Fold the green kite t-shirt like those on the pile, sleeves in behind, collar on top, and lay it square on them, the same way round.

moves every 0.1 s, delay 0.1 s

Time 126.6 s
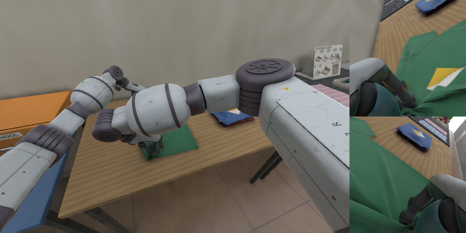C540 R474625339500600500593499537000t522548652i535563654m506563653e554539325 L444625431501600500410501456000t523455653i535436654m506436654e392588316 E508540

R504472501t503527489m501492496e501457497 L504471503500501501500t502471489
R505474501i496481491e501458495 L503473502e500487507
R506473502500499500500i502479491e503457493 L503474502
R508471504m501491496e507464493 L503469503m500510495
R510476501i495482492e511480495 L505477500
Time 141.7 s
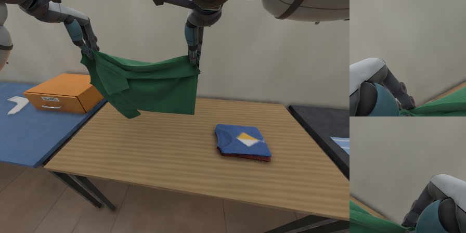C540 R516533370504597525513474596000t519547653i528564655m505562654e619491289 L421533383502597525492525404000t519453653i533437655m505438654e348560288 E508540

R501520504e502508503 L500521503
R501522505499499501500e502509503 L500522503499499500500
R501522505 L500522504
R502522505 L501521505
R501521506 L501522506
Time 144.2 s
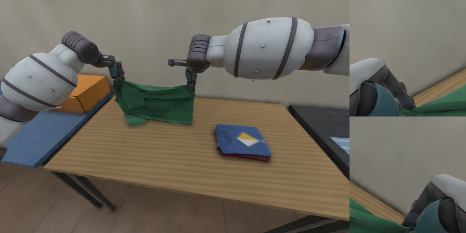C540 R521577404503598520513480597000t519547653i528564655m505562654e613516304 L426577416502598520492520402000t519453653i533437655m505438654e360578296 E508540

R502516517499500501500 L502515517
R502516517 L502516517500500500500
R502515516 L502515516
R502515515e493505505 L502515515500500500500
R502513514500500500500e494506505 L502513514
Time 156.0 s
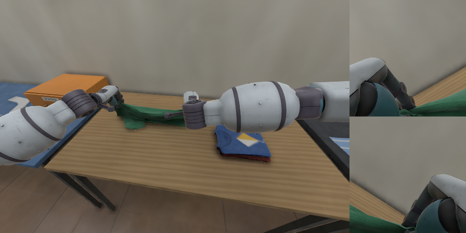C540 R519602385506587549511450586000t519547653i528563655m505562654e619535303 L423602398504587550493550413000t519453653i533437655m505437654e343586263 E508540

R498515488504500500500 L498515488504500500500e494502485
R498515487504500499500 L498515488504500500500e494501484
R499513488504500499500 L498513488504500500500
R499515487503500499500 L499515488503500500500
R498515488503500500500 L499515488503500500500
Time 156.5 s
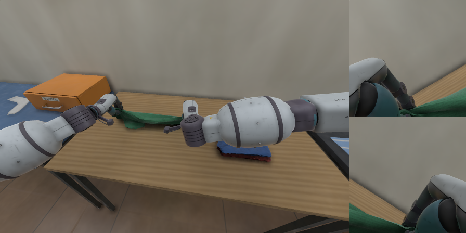C540 R518609379507583555510444582000t519547653i528563655m505562654e618540304 L422609391504583556494556417000t519453653i533437655m505437654e340586255 E508540

R498515488503500500500 L498515488503500500500
R499515488e495511502 L498515488503500500500
R498514488502501499500e496509503 L498514488502500500500
R498513488503500499500e494509503 L499514487502500500500
R498514487 L499514487502500500500
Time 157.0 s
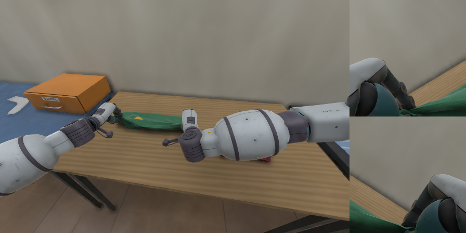C540 R517616373508580559510440579000t519547653i528563655m505562654e617547304 L421616385505580560493560420000t519453653i533437655m505437654e339589247 E508540

R499513487502500500500 L498514487502500500500
R499513486502501500500 L498513487502500500500
R499513486 L498513487502500500500e500505485
R498512486502500499500 L498512486e500505485
R498511486 L498512486502499500500e500506484
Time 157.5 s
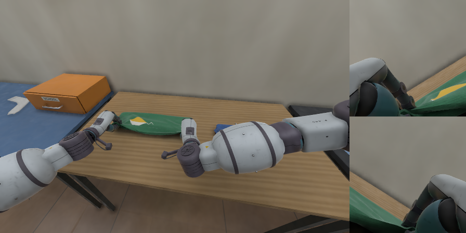C540 R516623366508578562510437577000t519547653i528563655m505562654e616553304 L420623378505578563493563422000t519453653i533437655m505437654e339593239 E508540

R498510487501500500500 L499511487e500506486
R498508490501500500500 L499508489501500500500e500504488
R499507492 L499506492
R499504494 L499504494
R500502497
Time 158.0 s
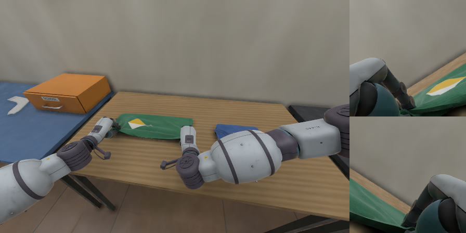C540 R516627360508577564510436576000t519547653i528563655m505562654e614558305 L420627372505577564494564424000t519453653i533437655m505437654e339594232 E508540

L500501499
R500500500
Re498498501
hold
hold
hold
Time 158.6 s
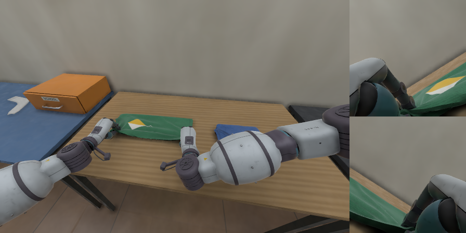C540 R515627360508577564510436576000t519547653i528563655m505562654e614558305 L420627372505577564494564424000t519453653i533437655m505437654e339595231 E508540

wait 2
R500499500t506529488m501491495 Lt506472489i496519492m502509495
R500499499t504518494i501491496m501500498 L500499499t504483494i497509496m501501498
R500498499t503498499i502509500m500513500 L500498498t503503499i499490499m501487500
R500498499t502485500i502519500m500523501 Lt503515501i499480500m500479500
R500498499t502482501i501519501m500520501 L500498499t503518501i499479500m500481500
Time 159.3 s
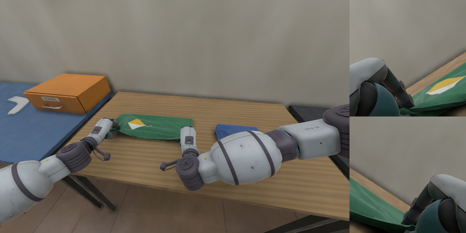C540 R515627359508577564510436576003t520546652i529569655m506570654e614558305 L420627371505577564494564423003t520454652i531432654m506429654e338594231 E508540

R500499498i500515499m500511500 L500498499
Rt500495500i500505499m500503500 L500498499t500505500i500495500m500497500
R499499499t500497500 L500499499i500500499
Rt500497500m500499500
R500500499 Li500501500
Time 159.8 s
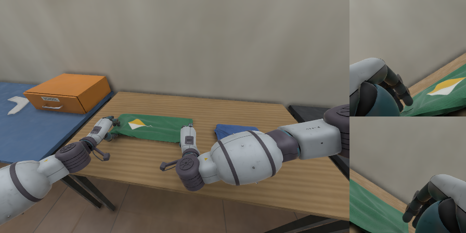C540 R515626359508577564510436576034t521531653i530585654m505586655e614558305 L420626371505577564494564423035t521470653i530415654m506415654e338594230 E508540

R500500495t500499500 L499499496t500499500
R499499491e499500501 L499499491
R498498489t500499501e497499502 L499499488
R498498488e498501501 L498499487
R498499486t500501500e499504500 L498499486
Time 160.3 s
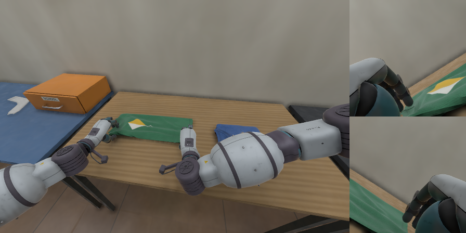C540 R515626355508577564510436576035t521530653i530585654m506585654e614558305 L419626367505577564494564424034t521469653i530415655m506415654e337592228 E508540

R499499485e499504500 L498499485
R498499484e497504501 L498498484
R498498483e496504501 L498498483
R498499482e497505501 L498499482
R498499482e497505501 L498499482
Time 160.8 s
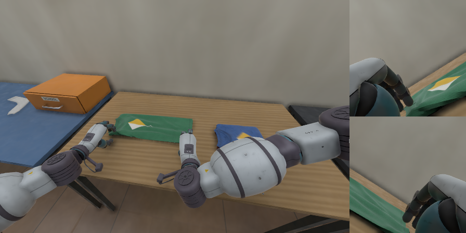C540 R514625347508577564510436576034t522531653i530585654m506585654e613560305 L418625359505577564494564424034t521469653i530415655m506415654e335589221 E508540

R498500488e496503502 L498500488
hold
hold
hold
hold
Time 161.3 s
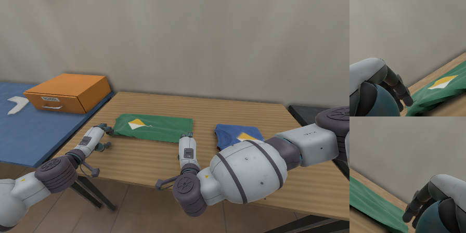C540 R513625342508577564510436576034t522531653i530585654m506585654e612561305 L418625355505577564494564424034t521469653i530415655m506415654e335588216 E508540

hold
R500496500499499500500t500496500i500504500m500504500 L500496499499500500500t500504500i500496500m500496500
R501492501497497500500t500492500i500507500m500508500 L499491499497501500500t500507500i500492500m500493500
R501486502494495500500t500490500i500510500m500510500 L498485499494501500500t500510500i500490500m500490500
R502482502492494500500t500489500i500511500m500511500e519473492 L498481499492501501500t500511500i500489500m500489500e484451521
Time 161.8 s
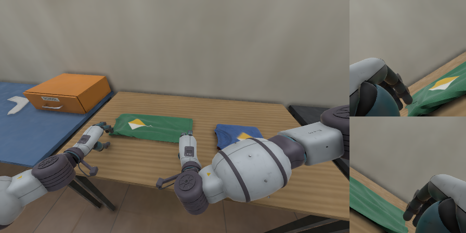C540 R513623343507579561507438578045t521525653i530591654m505591654e614559305 L417622354505579562493562422045t521474653i530409655m506409654e333584217 E508540

R501476503490493501500t500489500i500511500m500511500e522467489 L499476500490502501500t500511500i500489500m500489500
R501473505488492501500t500489500i500511500m500511500e526463485 L499474500488502501500t500511500i500489500m500489500
R501471506487491501500t500491500i500508500m500508500e527461482 L500472501487502502500t500509500i500491500m500492500
R501472507488490500500e523460482 L500472501487502502500t500506500i500495500m500495500
R501476508489489499500e523464481 L500475502489504502500
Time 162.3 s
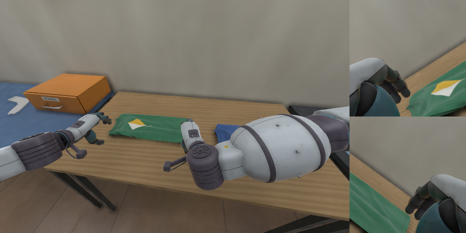C540 R513610344499589545496455589077t521509653i530607654m505607654e624542299 L416610354505589545489545412077t521490653i530393655m506393654e327561226 E508540

R501479510491487499500e519468480 L499479503491505502500
R501482512492487499500 L499482503492505501500
R501482515492486498500 L500482504493505501500
R501483519492486498500 L500482505493506502500
R500483522493486498500e504470489 L499482506493506502500
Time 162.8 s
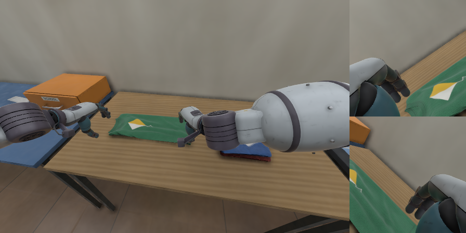C540 R513600350494595530473470592079t521508653i530608654m505608654e633526290 L416600355506595530480531407080t521492653i530392655m506392654e326554231 E508540

R500483525493487498500 L500482506492506502500
R500483526492487498500 L500483506492505501500
R500485525493488499500 L500485506493505501500
R500487522495490499500 L500487506495504501500
R500490517496493499500 L500490504496503501500
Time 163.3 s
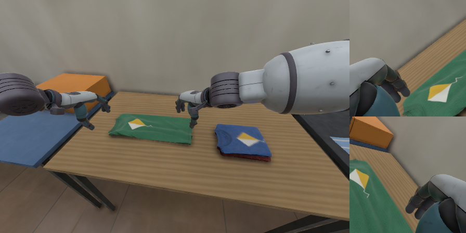C540 R513592361493598516452483586079t521508653i530608654m505608654e632510287 L416592357505598517470518406080t521492653i530392655m506392654e327547238 E508540

R500493512497495499500e493484501 L501493502497502501500
R500496506e496490500 L500496501
hold
R501500500
hold
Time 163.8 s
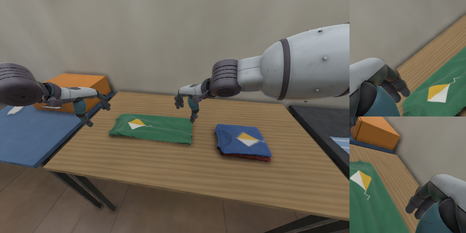C540 R513589365493599512447486583079t521508653i530608654m505608654e629504287 L416589358504599513467514407080t521492653i530392655m506392654e327544241 E508540

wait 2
L499501500
L498501500
L497501500499500500500
L496501500
L495502500
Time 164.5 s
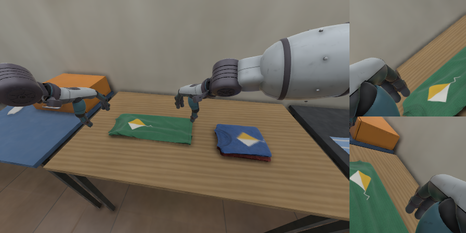C540 R513589366493599512447486583079t521508653i530608654m505608654e629504287 L415589358504599513467514406080t521492653i530392655m506392654e327544241 E508540

L495503500499501501500
L494503500
L493503499
L492504499499500500500
L492504499498500501500e501507498
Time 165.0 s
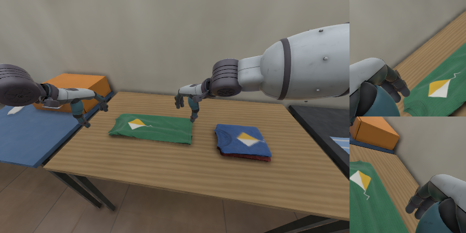C540 R513589365493599512447486583079t521508653i530608654m505608654e629504287 L412591357504599512466512407080t521492653i530392655m506392654e327546239 E508540

L492505500498501501500
L492505500
L492507499498501501500e500508497
L492507499498501501500e500511497
L492507499498502500500e501510498
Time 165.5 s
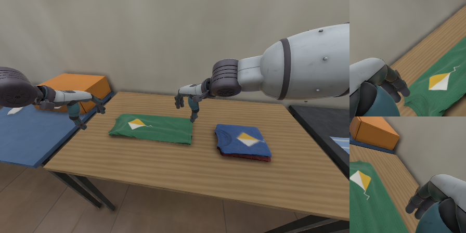C540 R513589365493599512447486583079t521508653i530608654m505608654e629504287 L408594357502600509465509407080t521492653i530392655m506392654e327550238 E508540

L493508499498502500500e501511498
L494508499497502500500e501513499
L495508499498503500500e502513500
L496509499498504500500e502513500
L497510499498504500500e502515500
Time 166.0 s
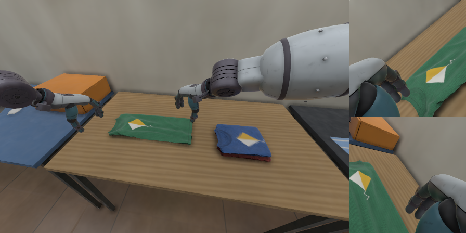C540 R513589366493599512447486583079t521508653i530608654m505608654e629504287 L405598356503600505461505408080t521492653i530392655m506392654e327556237 E508540

L499509500498504499500e503514503
L500510500497504499500e503514504
L502510501497505499500e504516506
L504510501498506499500e504516505
L505510501498507499500e504515506
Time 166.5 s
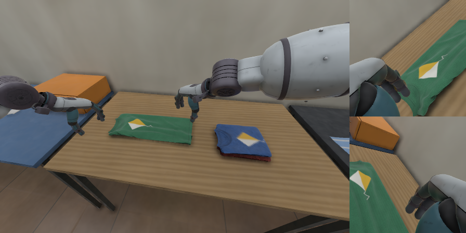C540 R513589366493599512447486583079t521508653i530608654m505608654e629504287 L404603356504600500454502411080t521492653i530392655m506392654e329564238 E508540

L507509501498507499500e505515508
L509509502498507499500e506517510
L511508503499508499500e506515511
R500501500 L513509503499509498500e507515513
L514507503499509498500e507514513
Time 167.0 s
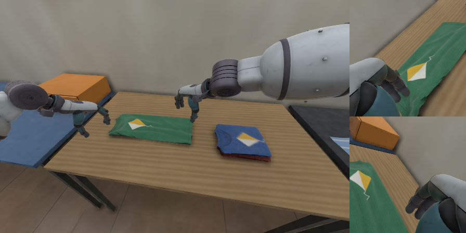C540 R513589366493599512447486583079t521508653i530608654m505608654e629504287 L409608357505600496442500418080t521492653i530392655m506392654e332572243 E508540

L516507504499509498500
L517505505499510499500
L518505504499510499500e509511518
L519504505500511499500e508508518
L520503505500511499500e509507520
